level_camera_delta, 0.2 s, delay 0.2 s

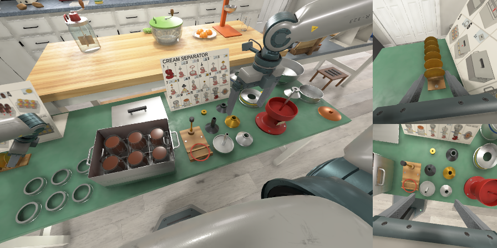R 228 394 387, 0 100 0, 95 0 32, 128. L -790 610 277, -70 67 -23, -31 0 95, 67. Base. Camera 654, 0 79 61, 100 0 0

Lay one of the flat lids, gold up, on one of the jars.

R500500500 L501494500500500500489 B500500500
